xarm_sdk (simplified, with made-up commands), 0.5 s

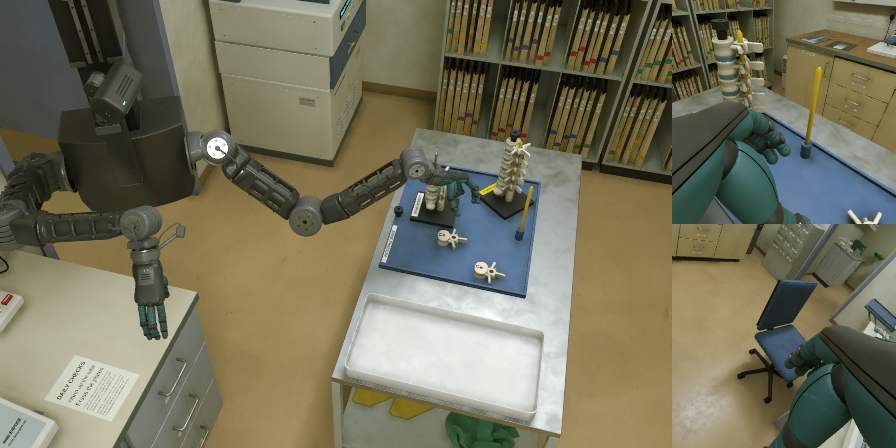R 592 72 326, 3 2 -100, 99 -12 3, 96, tips 15 -12 123, 21 106 124, 4 106 125, -13 107 122. L 284 931 182, 49 28 -82, 50 -87 0, 63, tips 15 -8 124, 24 -86 125, 6 -86 125, -10 -40 66. Base. Camera 1598 290 1604, -68 13 -72, 21 98 -2
right.set_servo_cartesian([591.6, 71.8, 326.0, 178.5, -1.5, 83.4])
right.set_gripper_position(850)
right.move_thumb(15.0, -12.0, 123.1)
right.move_index(21.1, 105.7, 124.2)
right.move_middle(4.0, 106.3, 125.3)
right.move_ring(-12.5, 106.7, 121.6)
left.set_servo_cartesian([284.3, 930.6, 182.3, 180.0, -34.8, 30.0])
left.set_gripper_position(557)
left.move_thumb(15.1, -7.9, 124.2)
left.move_index(23.8, -85.5, 125.3)
left.move_middle(5.8, -86.2, 125.2)
left.move_ring(-10.0, -40.3, 65.8)
base.move(0.0, 0.0, 0.0)

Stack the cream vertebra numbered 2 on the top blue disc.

right.set_servo_cartesian([591.5, 71.7, 326.1, 178.5, -1.6, 83.4])
right.move_thumb(14.9, -12.0, 123.1)
left.set_servo_cartesian([359.8, 925.7, 98.3, 180.2, -38.3, 48.8])
left.move_thumb(15.0, -7.2, 124.2)
left.move_index(23.8, -85.8, 125.2)
left.move_middle(5.8, -86.0, 125.1)
left.move_ring(-9.9, -40.3, 65.9)
